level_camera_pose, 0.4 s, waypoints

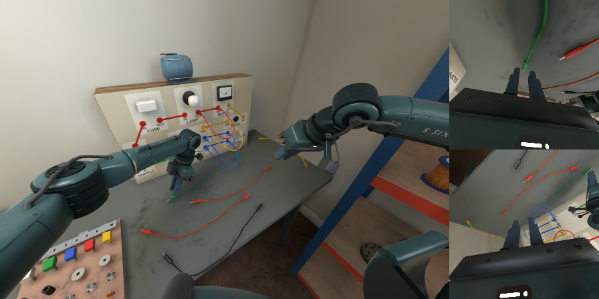R 169 266 349, -27 85 45, -95 -17 -24, 19. L -191 451 377, -35 89 -29, 63 0 -78, 19. Base. Head -14 35. Camera 494, 0 57 82, 100 0 0
R542567337473585545405483476019 L452613344465589471563500422019 B500500500 E500500

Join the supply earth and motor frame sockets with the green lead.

L451620343466589471564500423019 E499500
